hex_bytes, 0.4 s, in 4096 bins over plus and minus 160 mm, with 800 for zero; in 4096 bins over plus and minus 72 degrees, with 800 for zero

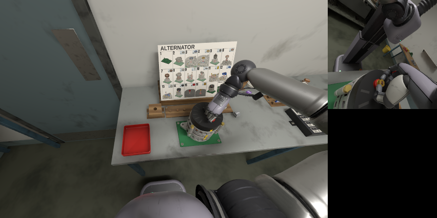R 198 420 252, 1 100 0, -73 1 -68, 6, tips 14 25 90, 16 50 92, 6 37 59, -8 34 52. Base. Head -6 54. Camera 615, 0 81 58, 100 0 0

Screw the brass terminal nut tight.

7FE7FC8098047FBD8DFFF8037BF8347F782B82C8008017DD8008017DA800800800800800
